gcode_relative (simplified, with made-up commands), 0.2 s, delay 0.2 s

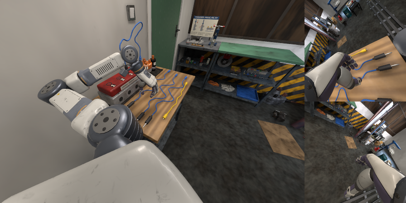R 574 -116 138, 0 0 -100, 100 0 0, 96, tips 15 -12 123, 21 106 124, 4 106 125, -13 107 122, -28 104 102. L 257 488 120, -5 15 -99, -76 64 14, 36, tips 15 -21 124, 21 -72 125, 4 -72 126, -12 -73 122, -27 -74 109. Base. Head 64 43. Camera 86 74 482, 32 65 -69, 90 -44 0

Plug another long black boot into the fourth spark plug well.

T2 G91 G1 X-9.8 Y-28.5 Z-12.5 A-6.2 B-0.2 C-5.6 S35.9
